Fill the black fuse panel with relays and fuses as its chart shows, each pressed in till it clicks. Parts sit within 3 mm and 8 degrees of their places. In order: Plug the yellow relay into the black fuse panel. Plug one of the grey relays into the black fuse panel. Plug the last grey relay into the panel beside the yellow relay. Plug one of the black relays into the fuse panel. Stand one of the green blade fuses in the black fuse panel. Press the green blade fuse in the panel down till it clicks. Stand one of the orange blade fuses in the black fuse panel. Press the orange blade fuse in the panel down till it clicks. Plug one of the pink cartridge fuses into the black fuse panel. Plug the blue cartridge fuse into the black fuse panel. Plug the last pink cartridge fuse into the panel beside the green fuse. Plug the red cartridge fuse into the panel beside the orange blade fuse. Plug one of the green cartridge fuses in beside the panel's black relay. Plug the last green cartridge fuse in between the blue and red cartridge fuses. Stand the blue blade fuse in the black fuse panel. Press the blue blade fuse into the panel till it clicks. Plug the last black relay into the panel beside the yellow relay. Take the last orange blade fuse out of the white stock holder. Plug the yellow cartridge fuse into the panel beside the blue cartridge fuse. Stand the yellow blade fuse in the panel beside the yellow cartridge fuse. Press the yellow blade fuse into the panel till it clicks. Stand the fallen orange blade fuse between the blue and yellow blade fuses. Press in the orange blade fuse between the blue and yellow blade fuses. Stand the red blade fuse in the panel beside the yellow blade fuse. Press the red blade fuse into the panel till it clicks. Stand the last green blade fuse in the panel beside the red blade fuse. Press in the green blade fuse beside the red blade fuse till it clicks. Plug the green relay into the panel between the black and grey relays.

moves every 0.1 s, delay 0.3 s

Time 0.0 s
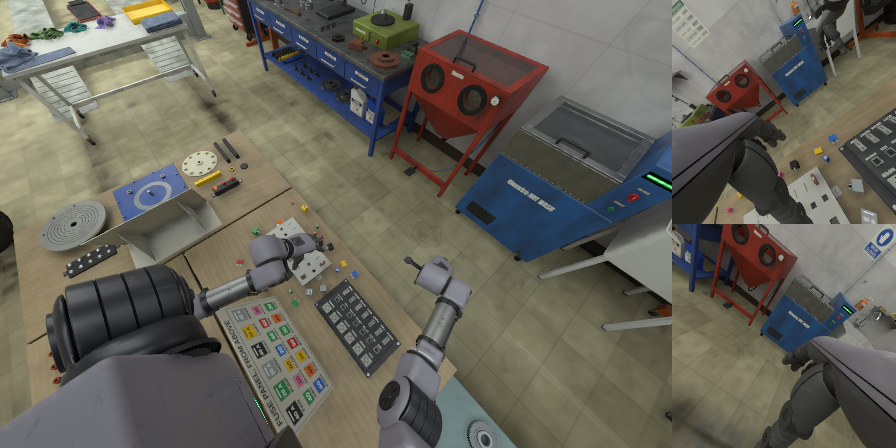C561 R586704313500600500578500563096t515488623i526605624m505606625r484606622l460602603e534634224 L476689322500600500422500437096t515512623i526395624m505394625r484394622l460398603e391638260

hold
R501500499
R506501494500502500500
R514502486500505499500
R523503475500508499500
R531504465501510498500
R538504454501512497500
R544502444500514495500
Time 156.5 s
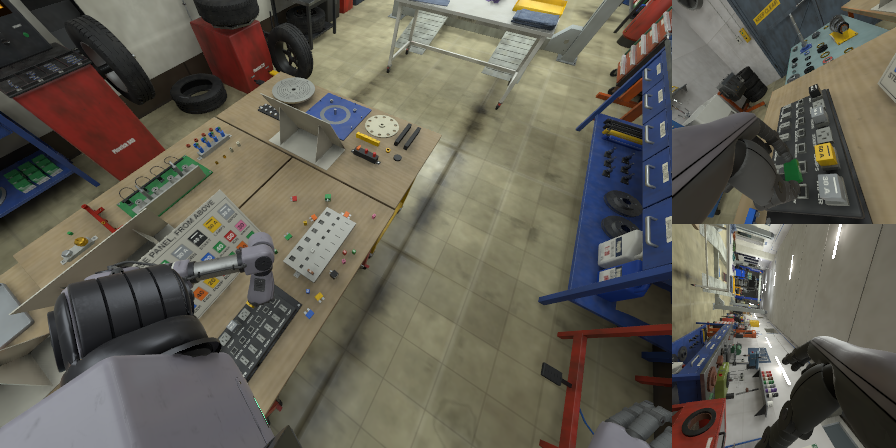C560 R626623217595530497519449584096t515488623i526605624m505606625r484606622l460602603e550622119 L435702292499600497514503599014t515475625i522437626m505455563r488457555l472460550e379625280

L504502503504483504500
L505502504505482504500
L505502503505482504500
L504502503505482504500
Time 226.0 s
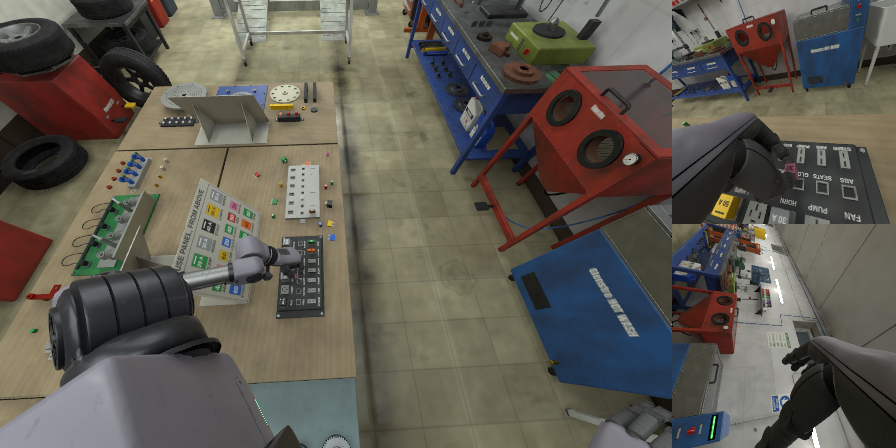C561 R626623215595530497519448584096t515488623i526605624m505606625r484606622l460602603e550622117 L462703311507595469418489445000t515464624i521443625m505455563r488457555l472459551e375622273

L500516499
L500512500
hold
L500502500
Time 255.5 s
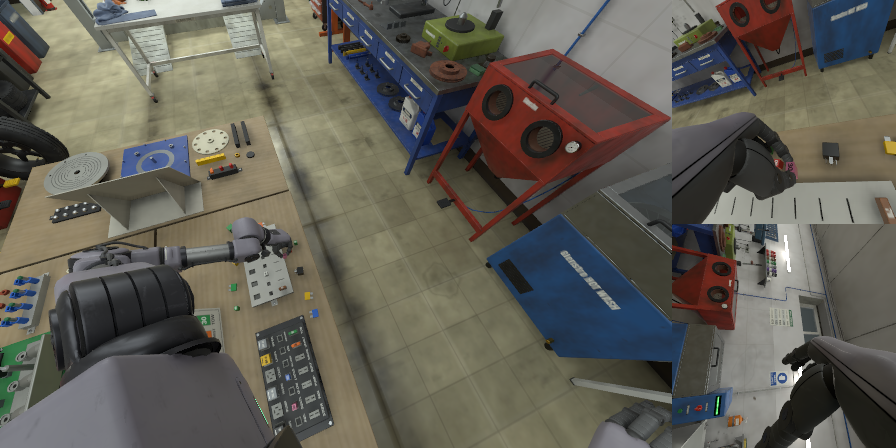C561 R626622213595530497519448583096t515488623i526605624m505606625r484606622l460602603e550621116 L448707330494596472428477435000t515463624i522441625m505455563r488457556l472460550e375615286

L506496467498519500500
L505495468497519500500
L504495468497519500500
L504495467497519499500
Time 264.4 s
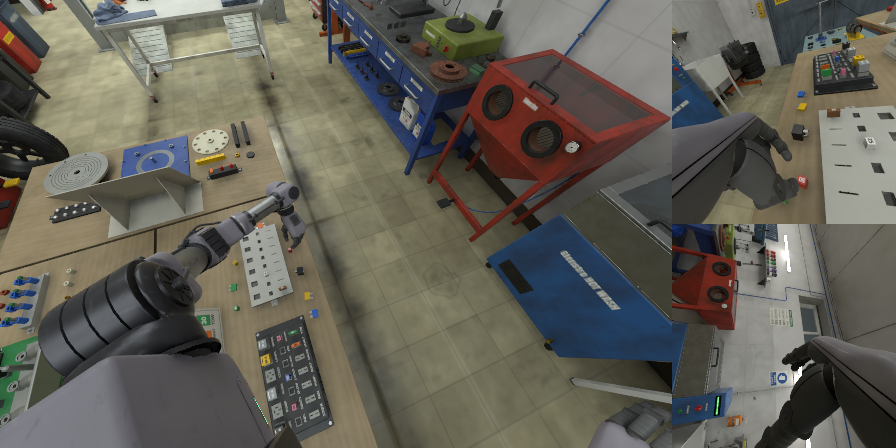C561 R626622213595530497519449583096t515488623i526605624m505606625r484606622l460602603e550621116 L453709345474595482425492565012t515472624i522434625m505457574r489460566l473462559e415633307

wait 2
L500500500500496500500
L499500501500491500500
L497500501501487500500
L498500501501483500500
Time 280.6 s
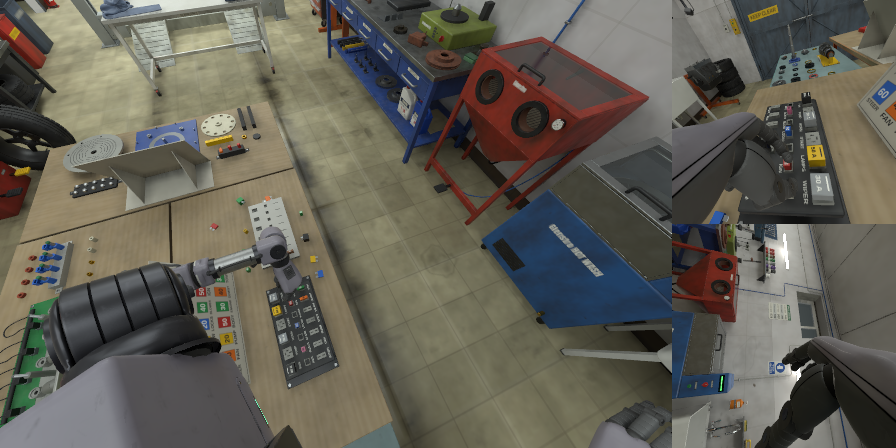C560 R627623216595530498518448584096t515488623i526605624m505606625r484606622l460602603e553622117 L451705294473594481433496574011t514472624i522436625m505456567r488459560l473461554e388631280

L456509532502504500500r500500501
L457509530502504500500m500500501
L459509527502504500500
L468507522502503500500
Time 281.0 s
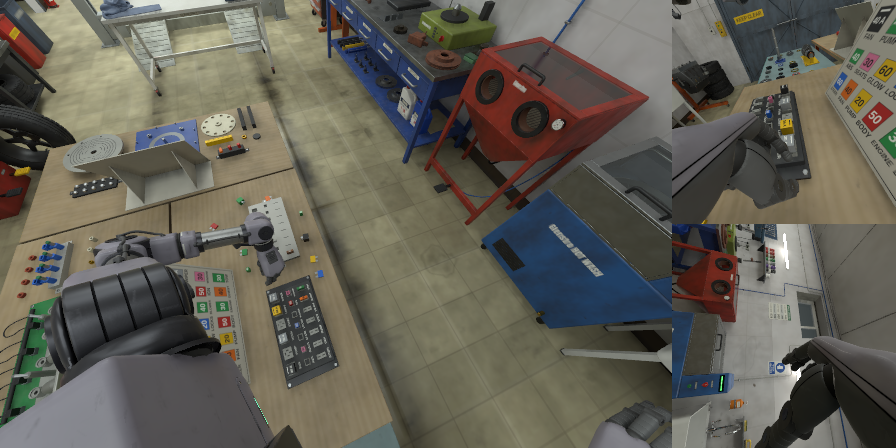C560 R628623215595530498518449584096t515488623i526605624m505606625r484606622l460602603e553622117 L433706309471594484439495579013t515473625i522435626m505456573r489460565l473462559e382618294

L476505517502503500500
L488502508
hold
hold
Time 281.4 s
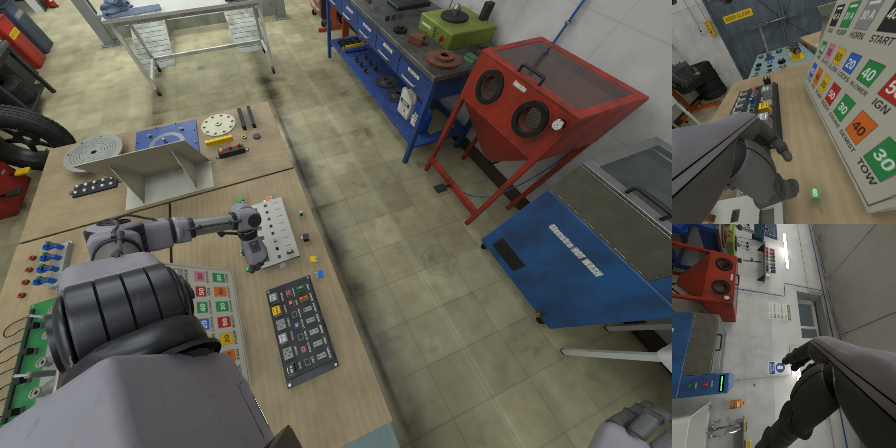C560 R627623216595530498518448584096t515488623i526605624m505606625r484606622l460602603e553622117 L416710320470595488443493582013t515473625i522434626m505456574r489460566l473462559e381612300

hold
hold
hold
hold
L497503499500499500500
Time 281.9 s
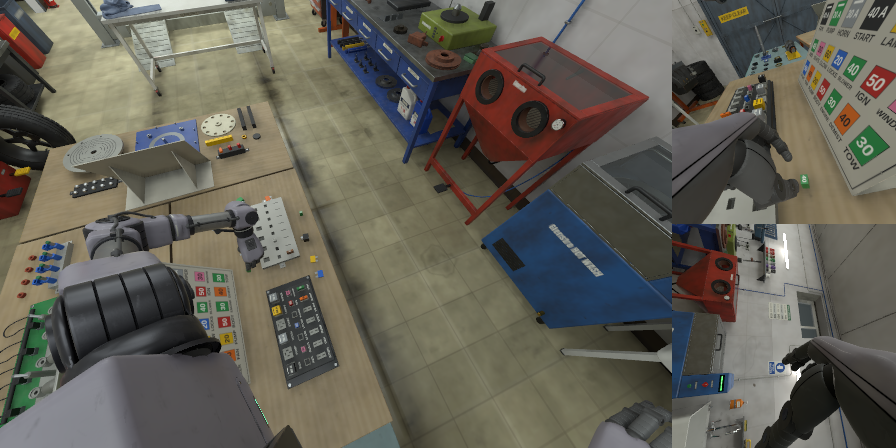C560 R627623216595530498518448584096t515488623i526605624m505606625r484606622l460602603e553622117 L413710322470595489445492583013t515473625i522434626m505456574r489460566l473462559e381611301

L494506498
L492512497500499500500
L493516498501499500500
L496520499
L499521500
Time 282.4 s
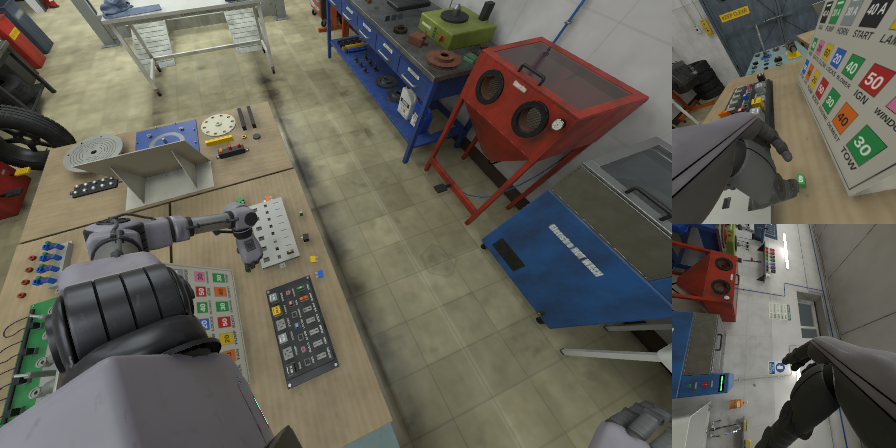C560 R627623216595530498518448584096t515488623i526605624m505606625r484606622l460602603e553622117 L411712322470595489444492582013t515473625i522434626m505456574r489460566l473462559e381611300

L501518500
L501513500500500500500
L500508500
L500505500
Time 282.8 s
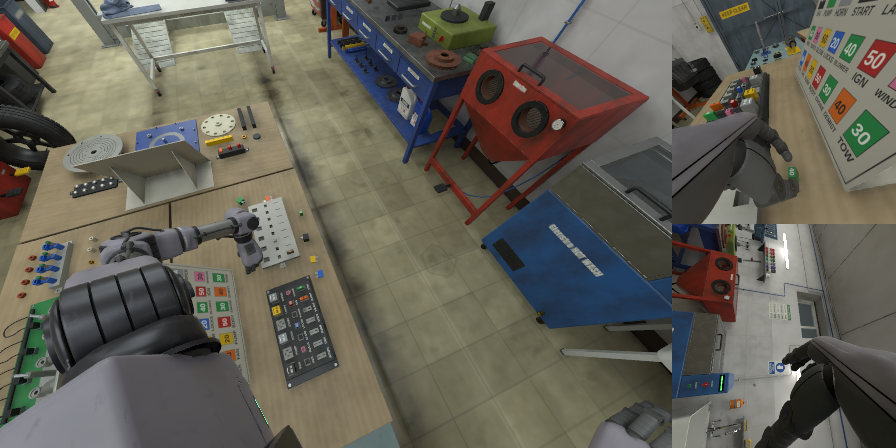C560 R628623216595530498518449584096t515488623i526605624m505606625r484606622l460602603e553622117 L410720321470595489443492582013t515473625i522434626m505456574r489460566l473462559e384620295

hold
L500501500
hold
Lt500496500i500503500
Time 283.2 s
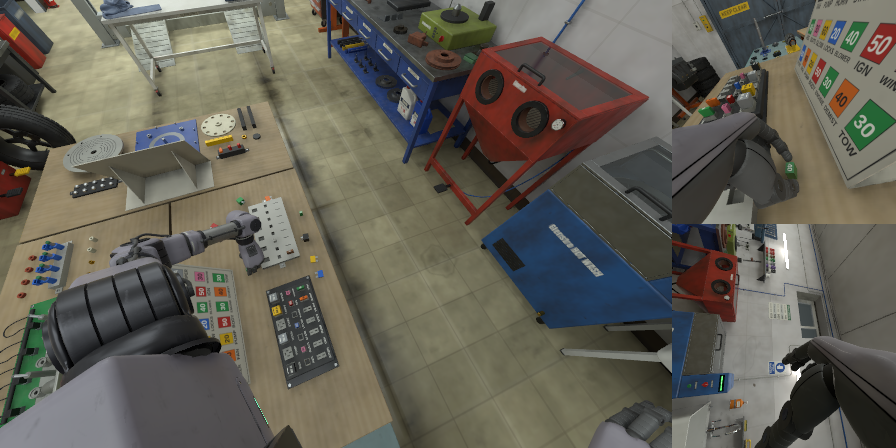C560 R627623216595530498518448584096t515488623i526605624m505606625r484606622l460602603e553622117 L410723321470595489443492582013t515473625i522434626m505456574r489460566l473462559e388624294

Lt500494500i499505500
hold
Lt500495500i499505500
Lt500495500i499505500
Lt500495500i499506500
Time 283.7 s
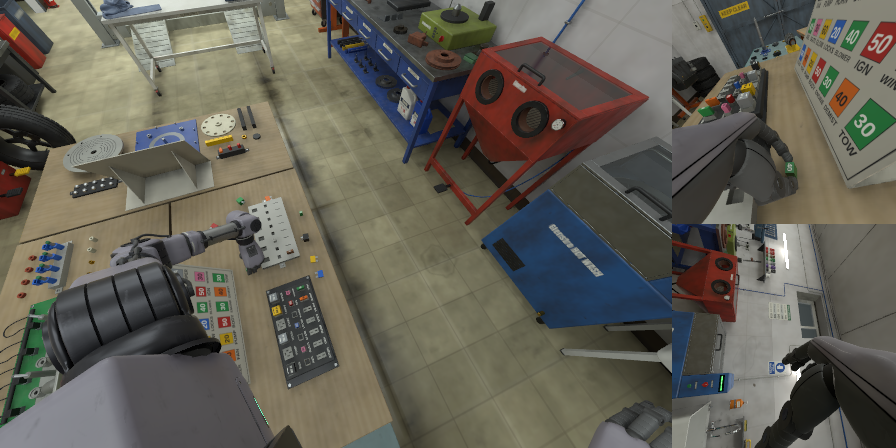C560 R627623216595530498518448584096t515488623i526605624m505606625r484606622l460602603e553622117 L410723321470595489443492582007t515469625i522438626m505456574r489460566l473462559e388624293

Lt501496499i500504499
Lt501492497i499508496m500500498r500500498l500500499
Lt502488495i499511494m500500497r500500497l500500497
Lm500500497r500500497
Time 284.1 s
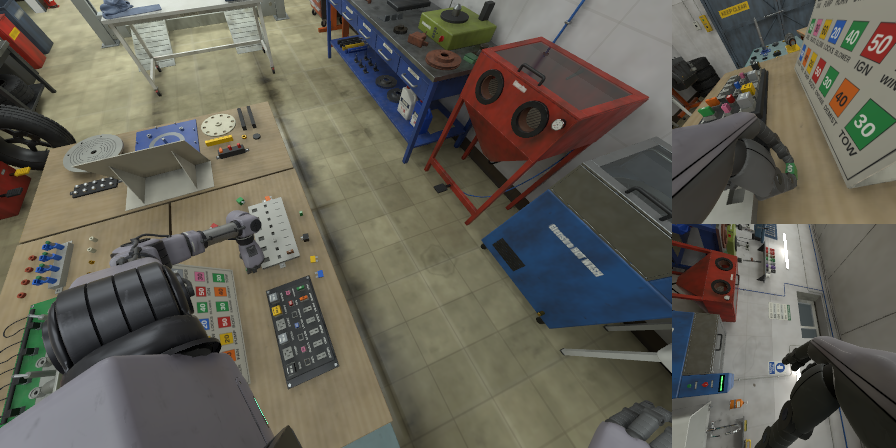C560 R627623216595530498518448584096t515488623i526605624m505606625r484606622l460602603e553622117 L410723321470595489443492582002t515466625i521441627m505456574r489460566l473462559e388624293

L500499500t502488496i499511496m500500497r500500497l500500498
L500498500m500500497r500500497l500500498
L500491501m500500497r500500497l500500498
L500482500
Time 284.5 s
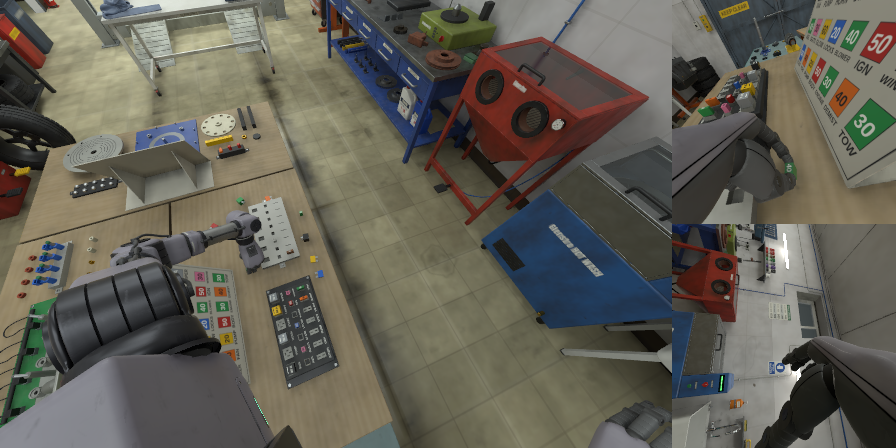C560 R627623216595530498518449584096t515488623i526605624m505606625r484606622l460602603e553622117 L410723321470595489443492582001t514465624i521442625m505456571r489460563l473462557e388624293

L499470501t503489497m500500497r500499497l500499498
L499460501
L499456501m500500497l500499498
L500458500m500500497r500499499l500499498
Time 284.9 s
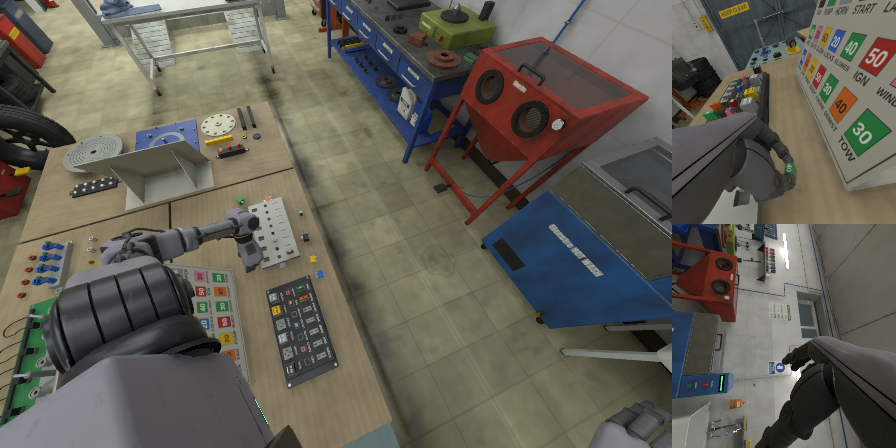C560 R628623216595530498518448584096t515488623i526605624m505606625r484606622l460602603e553622117 L410718321470595489443491582001t514465624i521442625m505456568r489460559l473462554e385620295

L501470499
L501485499
Li499512496m500499499r500499499l500499499
hold
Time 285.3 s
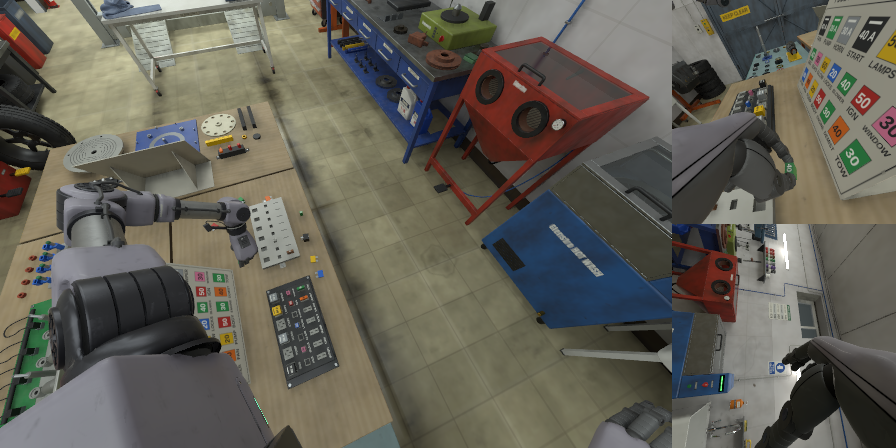C560 R627623216595530498518448584096t515488623i526605624m505606625r484606622l460602603e553622117 L410701322470595490443491582001t514465624i521442625m505456564r488459557l472460552e379594310

hold
B500498500
B500490500
B499477500
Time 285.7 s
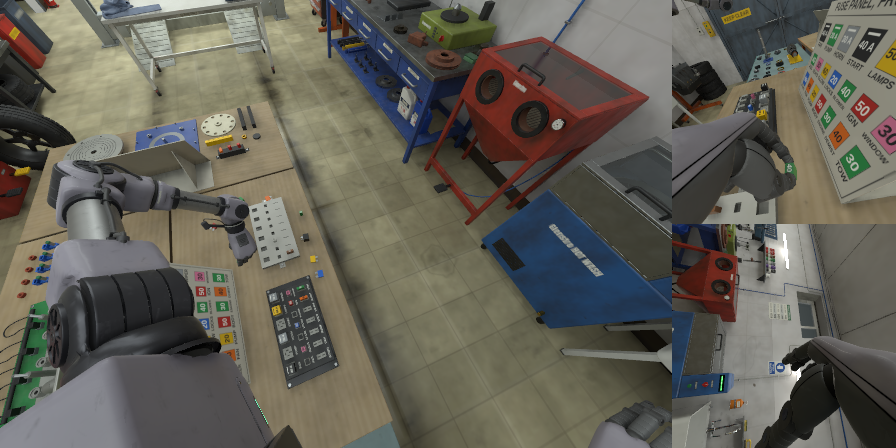C560 R627623216595530498518448584096t515488623i526605624m505606625r484606622l460602603e553622117 L410699321470595489443491582002t514465624i521442625m505455563r488457556l472459551e381586316

B498464500
B497453500
B496445500
B496438500
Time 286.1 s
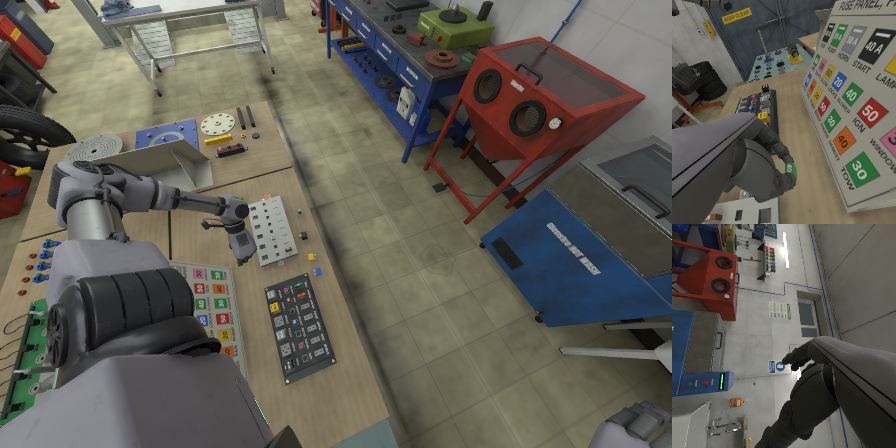C560 R626625217595530496520448583096t515488623i526605624m505606625r484606622l460602603e550624119 L411701327470595490445491583002t514465624i521442625m505455563r488457556l472459551e382588321

B496435500
B496434500
B496433500
B496436500
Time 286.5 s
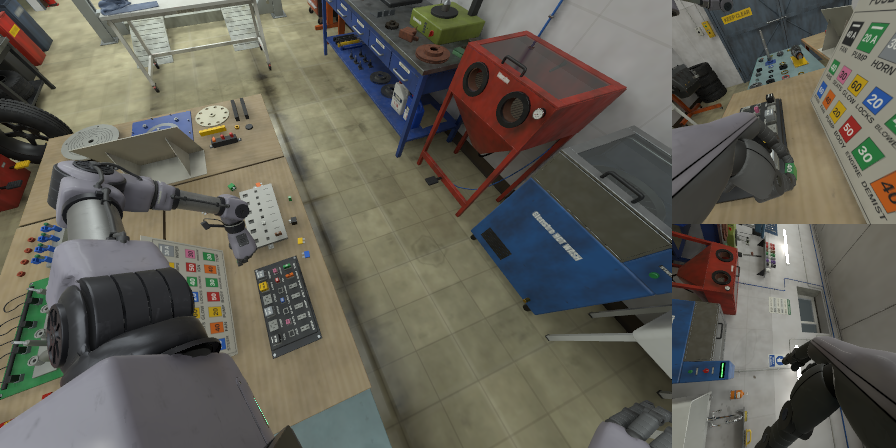C562 R626623211595530498518449584096t515488623i526605624m505606625r484606622l460602603e550622115 L409699316471595489443492582002t514465624i521442625m505455563r488457556l472459551e378586313

B496444500
B497451500
B498461500
B498472500
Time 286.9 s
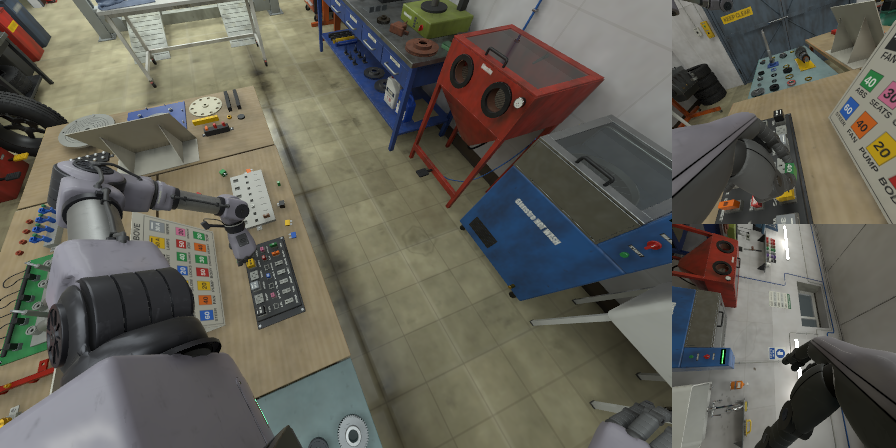C561 R626622215595530497519449584096t515488623i526605624m505606625r484606622l460602603e551621117 L410699322471595489443492582002t514465624i521442625m505455563r488457556l472459550e380585317

B499485500
hold
hold
hold
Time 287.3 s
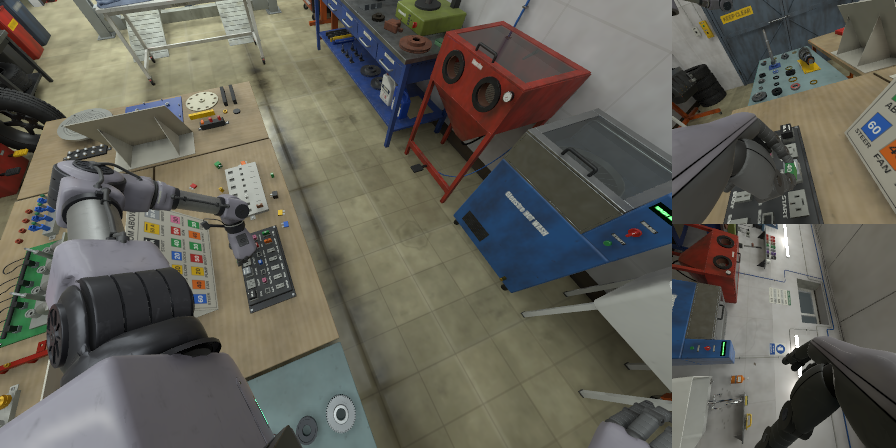C561 R626623214595530497519449584096t515488623i526605624m505606625r484606622l460602603e550622117 L409699321470595489444492582002t514465624i521442625m505455563r488457556l472459550e379586317

hold
hold
hold
L509501493500499500500
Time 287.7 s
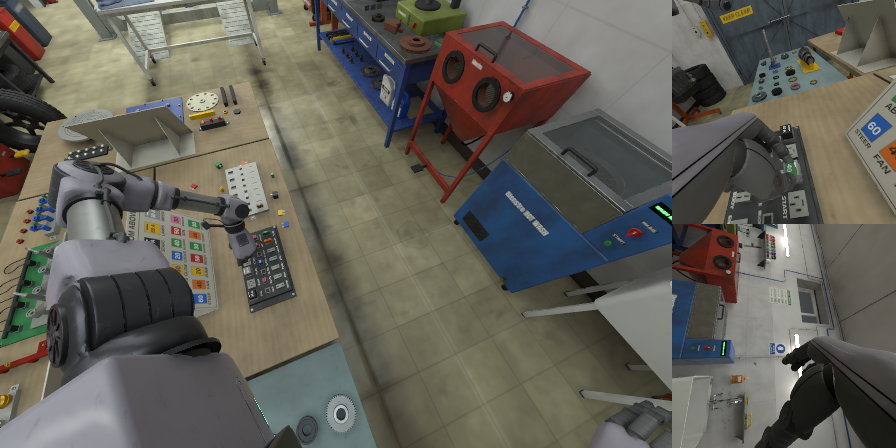C561 R625623215595530497519448584096t515488623i526605624m505606625r484606622l460602603e550622116 L409699322470595489444491582002t514465624i521442625m505455563r488457556l472459550e380586317

L519503484499497500500t505484495i499516494
L529505474499495500500t505483494i499517493
L535506468500494500500t504483494
L538508465500493500500
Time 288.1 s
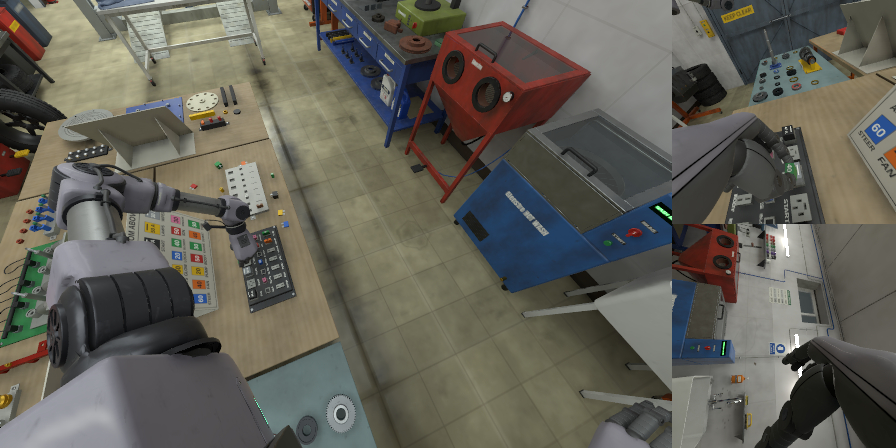C561 R625623215595530497519448584096t515488623i526605624m505606625r484606622l460602603e550622116 L411699320470595489443492582002t514465624i521442625m505455563r488457556l472459550e379587316

L537510466501493500500
L531514472501493499500
L523517480501495499500
L512518489501497499500
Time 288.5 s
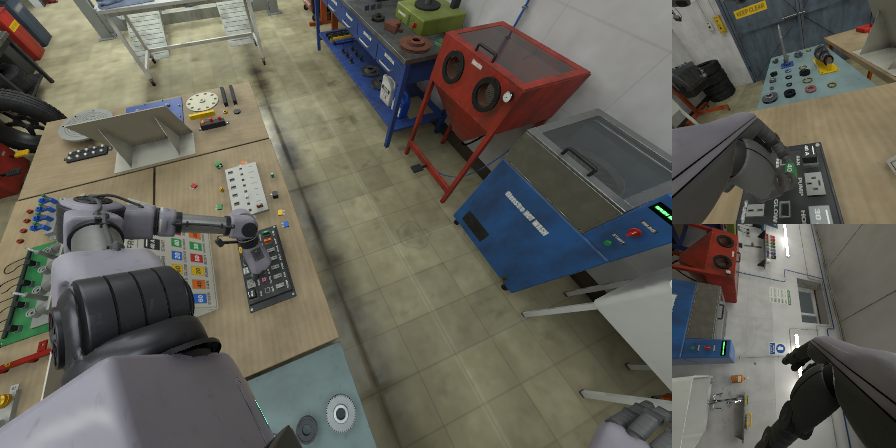C561 R625623215595530497519448584096t515488623i526605624m505606625r484606622l460602603e550622117 L425702307471595486436492576001t515465624i521442625m505455563r488457556l472459550e375599306

L505517495
L500514500
L500510501
L500505500
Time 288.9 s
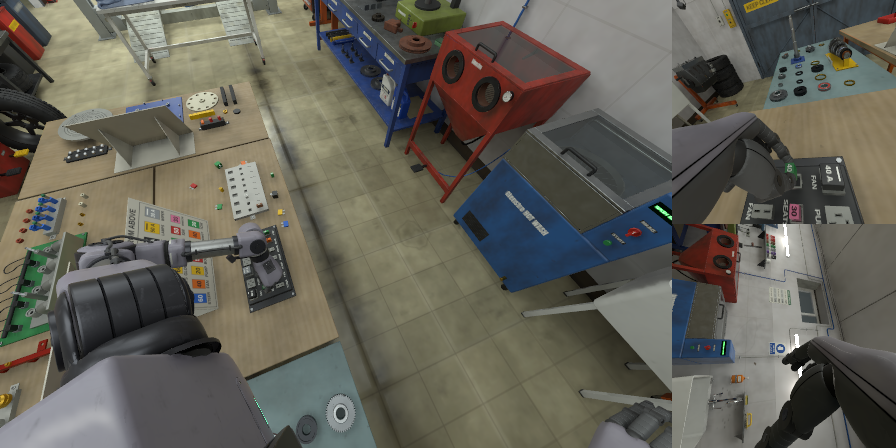C561 R625623215595530497519449584096t515488623i526605624m505606625r484606622l460602603e550622117 L433709300473595485431492572001t515465624i521442625m505455563r488457556l472459550e376616290

L499502500
hold
hold
hold
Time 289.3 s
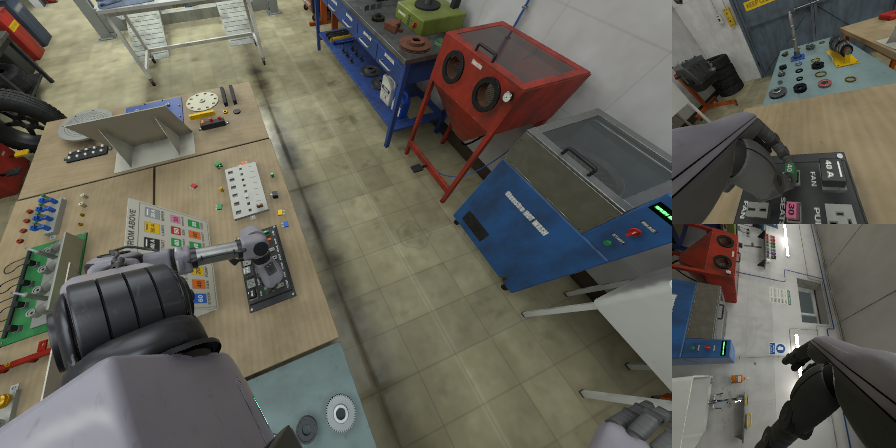C561 R625623215595530497519448584096t515488623i526605624m505606625r484606622l460602603e550622117 L433713300473595485431492572001t515465624i521442625m505455563r488457556l472459550e378622286

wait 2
L500501501499500501500
L500502501498500501500
L501502501
L500503501
L499503500
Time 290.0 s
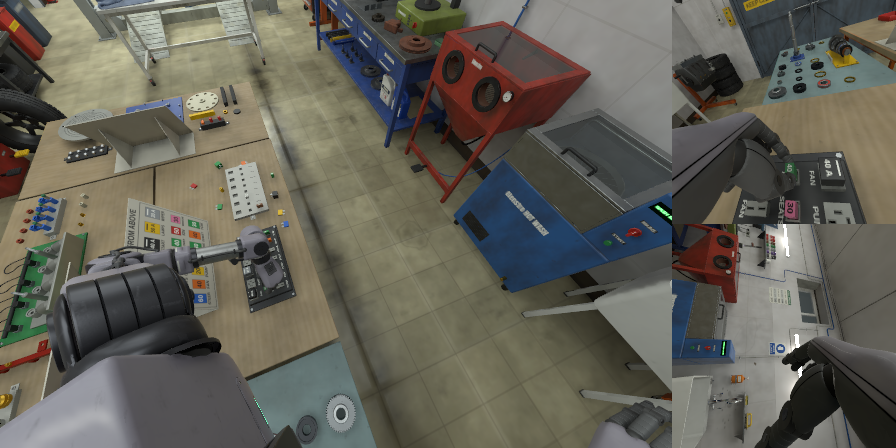C561 R625623215595530497519449584096t515488623i526605624m505606625r484606622l460602603e550622117 L433713300472595485431492572001t515465624i521442625m505455563r488457556l472459550e379622285

L500503499
L500503499
L500503500
hold
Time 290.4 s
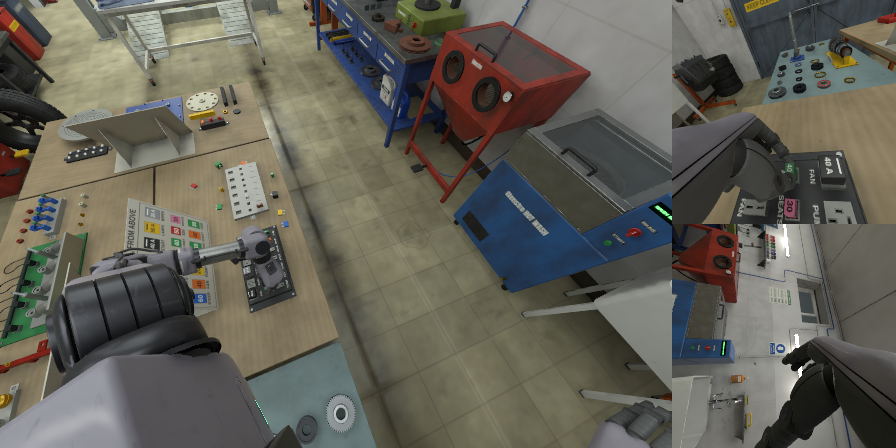C561 R625623215595530497519449584096t515488623i526605624m505606625r484606622l460602603e550622117 L433714300472595484431492572001t515464624i521442625m505455563r488457556l472459550e380623285

hold
L499502500
hold
Lt504480493i498520491
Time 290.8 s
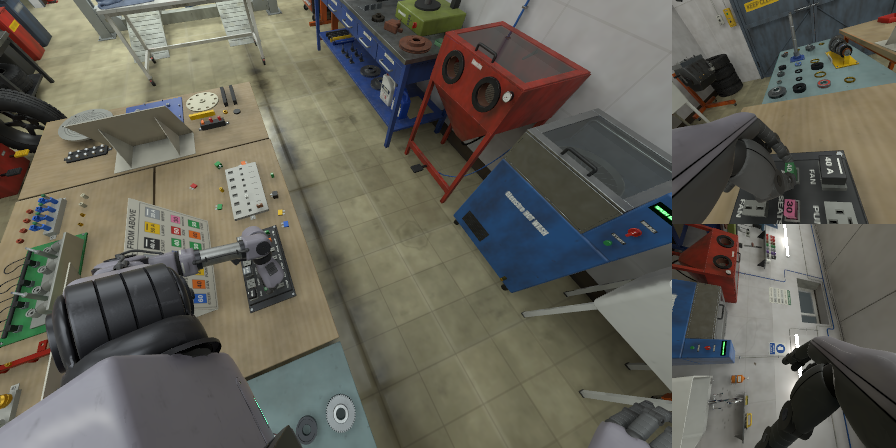C561 R625623215595530497519448584096t515488623i526605624m505606625r484606622l460602603e550622117 L433715300472595484431492572001t515465624i521442625m505455563r488457556l472459550e380624284

L499502500500498500500t506471487i498528484
L499503500500497500500t506470487i498530484
L499504500t506470486
L499505500t507469486
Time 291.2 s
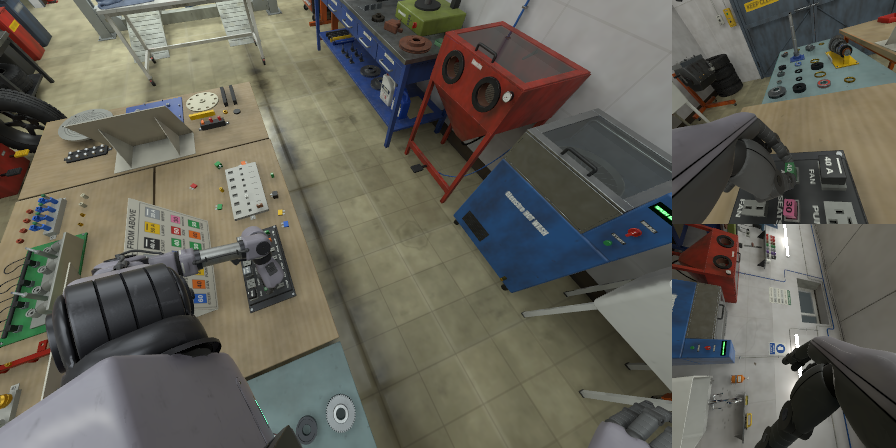C561 R625623215595530497519448584096t515488623i526605624m505606625r484606622l460602603e550622117 L433715300472595484431492572001t514464624i521443625m505455563r488457556l472459550e380624284

L499505499
L499505499
hold
hold
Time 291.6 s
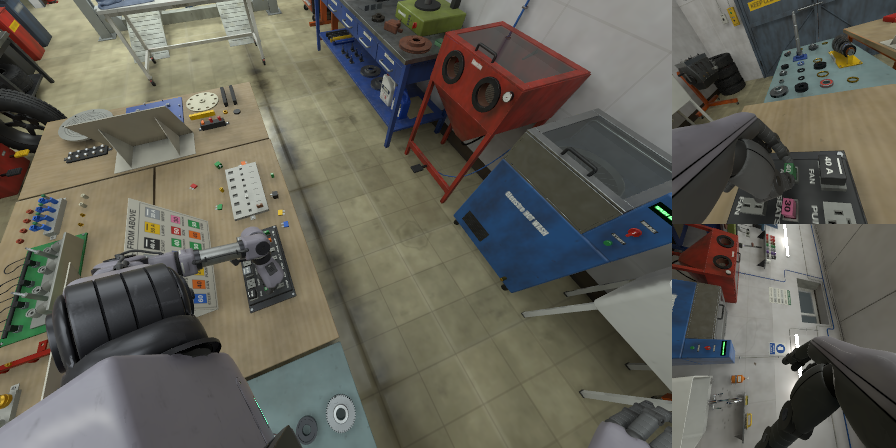C561 R625623215595530497519448584096t515488623i526605624m505606625r484606622l460602603e550622116 L433715300473595483429492570000t513464624i521443625m505455563r488457556l472459550e380624284

L498505499500499500500
L498506499500498500500
L498506498
L499506498
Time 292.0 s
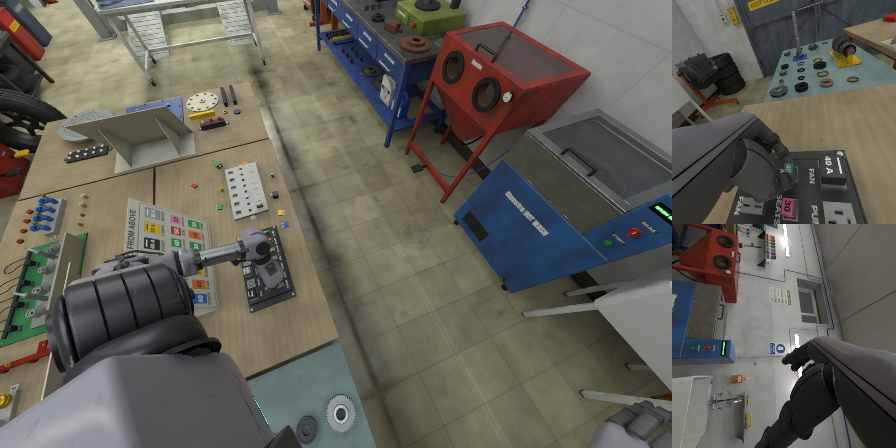C561 R625623215595530497519448584096t515488623i526605624m505606625r484606622l460602603e550622116 L433716300473595483429492570000t513464624i521444625m505455563r488457556l472459550e381625284

L499507498
Lt510469486
L498504499
hold
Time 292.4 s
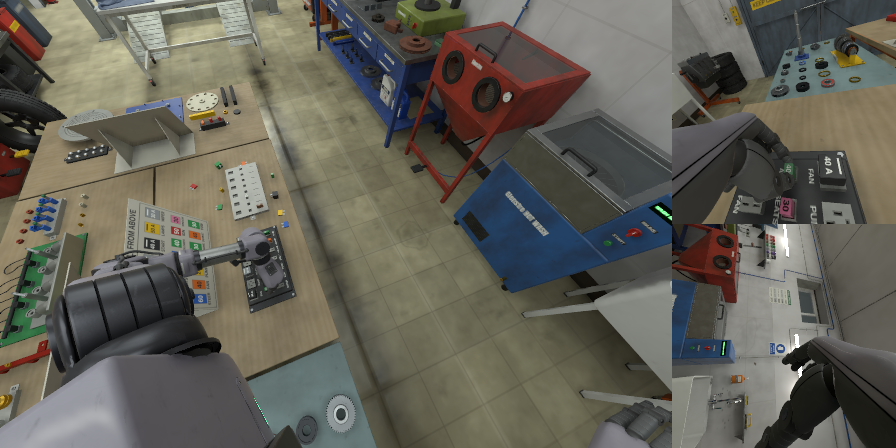C561 R625623215595530497519448584096t515488623i526605624m505606625r484606622l460602603e550622116 L433716300473595482428492569000t512464624i521444625m505455563r488457556l472459550e380624284

hold
L499503499t505484494i499515493
Lt500501500i500501500
L500501500i500499500
L500500500
Lt501500500
L500497500t501501500i500500499
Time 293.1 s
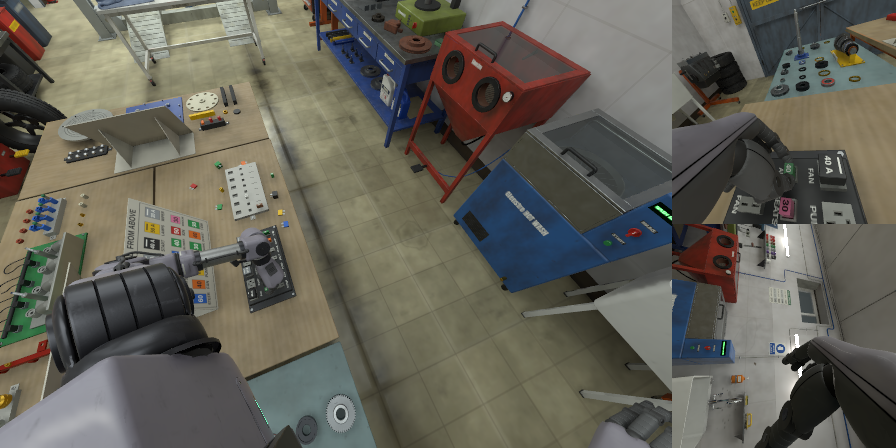C561 R625623215595530497519448584096t515488623i526605624m505606625r484606622l460602603e550622116 L433717300473595482428492569002t512466624i521442625m505455563r488457556l472459550e381625283

L500487501t500504500i500496500
L500476501t500504500
L499468501m500500501
L500467499t501501500m500501505r500502505l500501504
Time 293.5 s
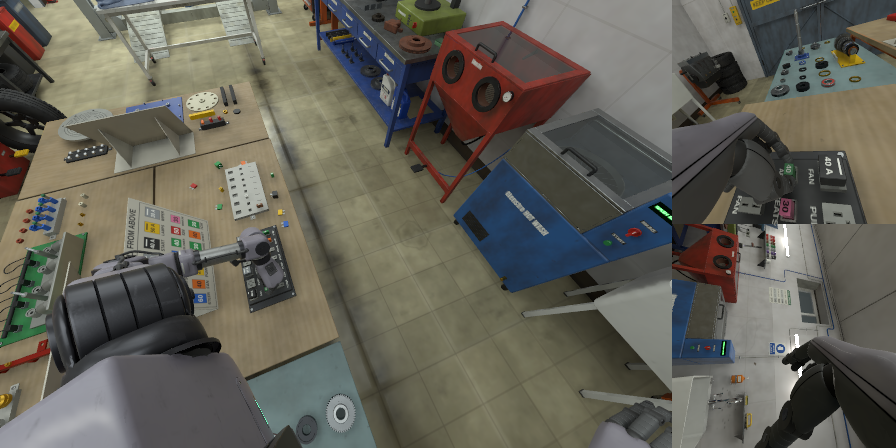C561 R625623215595530497519449584096t515488623i526605624m505606625r484606622l460602603e550622117 L433716300473595482428492569005t513468624i522441625m505455563r488457556l472459550e380624284

L500478499t502500500m500502507r500501505l501503505
Lm500502508r500500506l501502505
Lm500500506r500501505l500501504
Lt501500500m500499504r500501504l500500504
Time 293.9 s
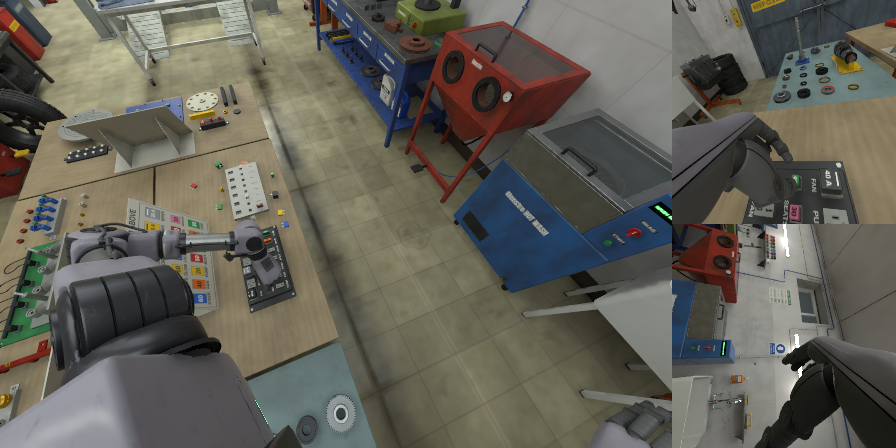C561 R625623215595530497519448584096t515488623i526605624m505606625r484606622l460602603e550622116 L433703300473595483428492569009t513471624i522437625m505456566r488459558l472460553e374610295

Lr500501503 B500501500
Lm500500501 B503504500
B508511500
B513518500
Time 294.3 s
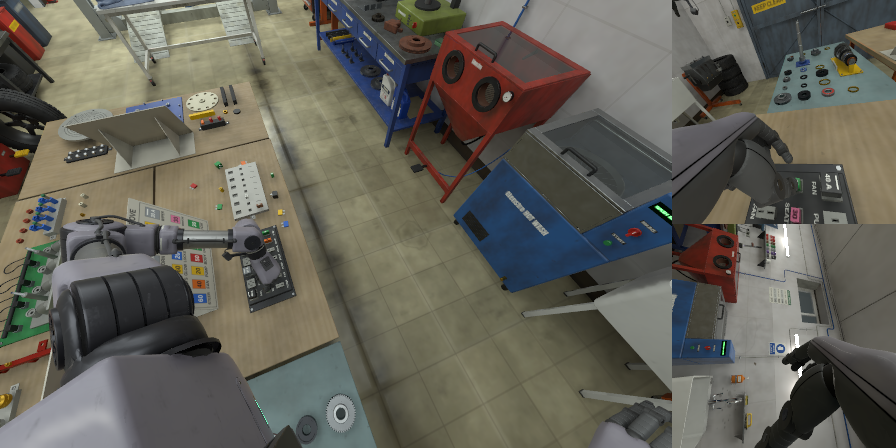C561 R625623215595530497519448584096t515488623i526605624m505606625r484606622l460602603e550622116 L433702300473595482428492569009t515471624i522437625m505456573r489460565l473462559e374606298

B519526500
B524533500
B528539500
B532544500
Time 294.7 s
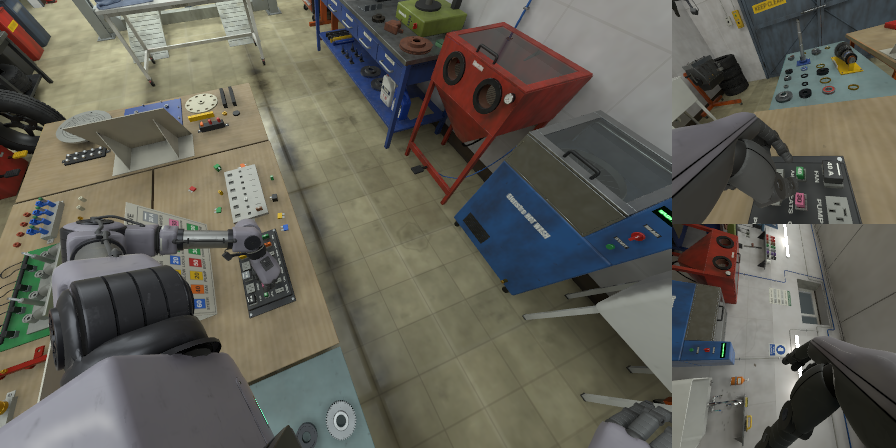C560 R626622218595530497519449584096t515488623i526605624m505606625r484606622l460602603e550621119 L434702304473595483428492569009t515471624i522437625m505457574r489460566l473462559e375606300

B536549500
B538552499
B540555499
B542557500
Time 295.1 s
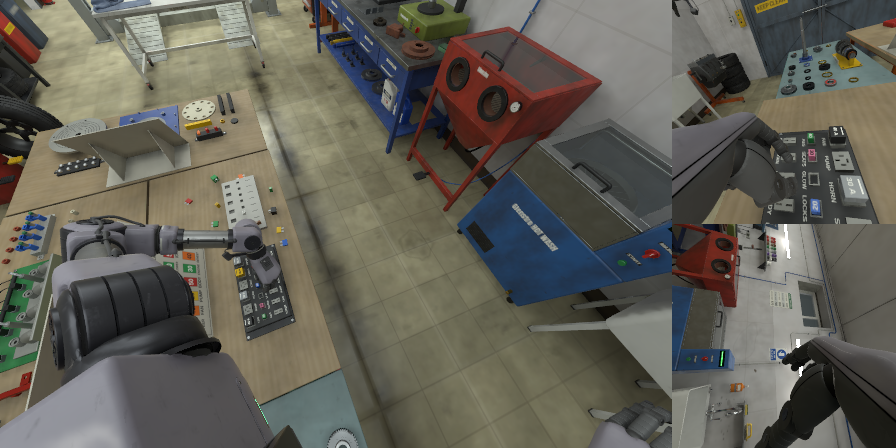C561 R626624219595530498518449584096t515488623i526605624m505606625r484606622l460602603e552623117 L434703303473595482428492569009t515471624i522437625m505457574r489460566l473462559e375607297

B542558500
B542558500
B541556500
B540555500
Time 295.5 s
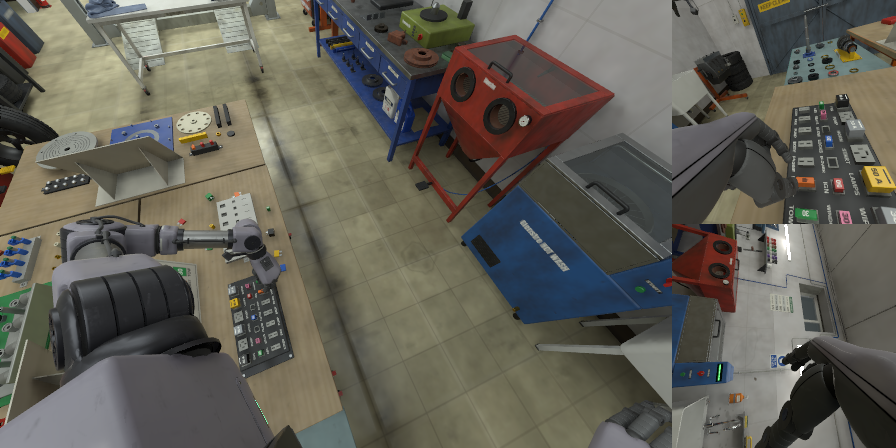C561 R627625221595530498518449584096t515488623i526605624m505606625r484606622l460602603e553624118 L434705304473595482427492568009t515471624i522437625m505457574r489460566l473462559e375609297

B537551500
B534547500
B530541500
B526536499
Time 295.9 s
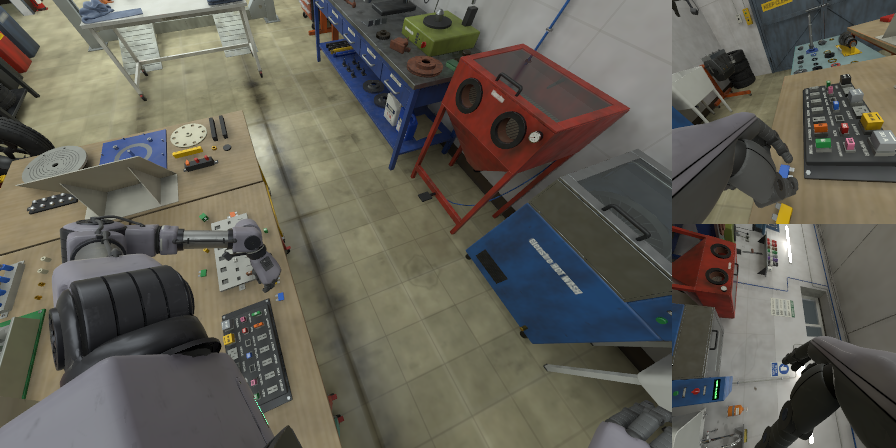C561 R626624216595530496520448583096t515488623i526605624m505606625r484606622l460602603e550623115 L435704304473595483429492570009t515471624i522437625m505457574r489460566l473462559e376608298

B521528500
B516522500
B510514500
hold
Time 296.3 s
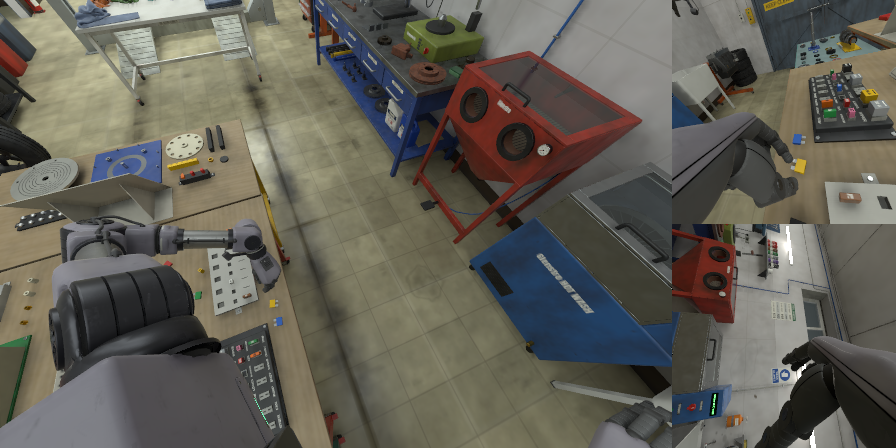C561 R624622212595530496520448583096t515488623i526605624m505606625r484606622l460602603e548620113 L432701300473595483429492570009t515471624i522437625m505457574r489460566l473462559e373605295

hold
hold
hold
hold
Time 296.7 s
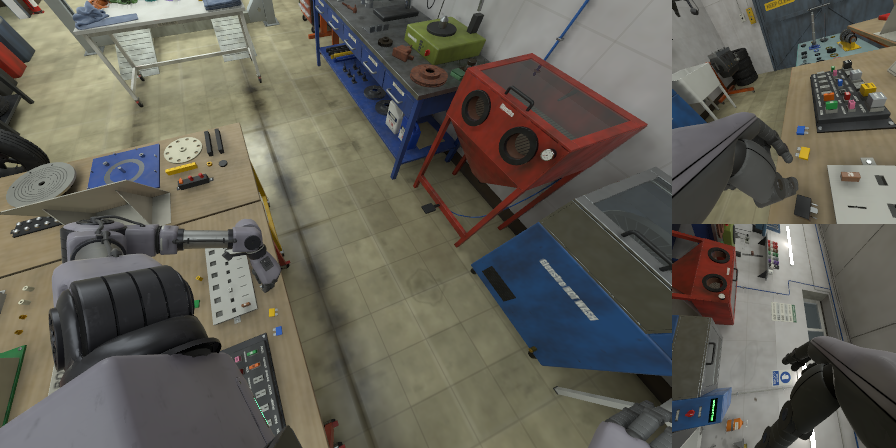C561 R626624216595530498518448584096t515488623i526605624m505606625r484606622l460602603e551623118 L433703300473595482428492568009t515471624i522437625m505457574r489460566l473462559e374608297

hold
L498503510500502500500t500501500i500498500
L495506523500504500500
L492508535500505501500
